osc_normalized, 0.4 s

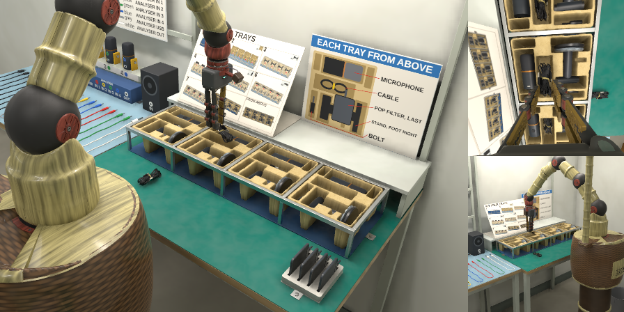R 664 109 156, 2 0 -100, -100 0 -2, 30. Base. Camera -349 -710 825, 69 50 -52, 61 -79 4

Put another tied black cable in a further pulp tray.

[0.003, 0.000, -0.160, 0.001, 0.000, -0.015, 1.00, 0.000, 0.000, 0.000]
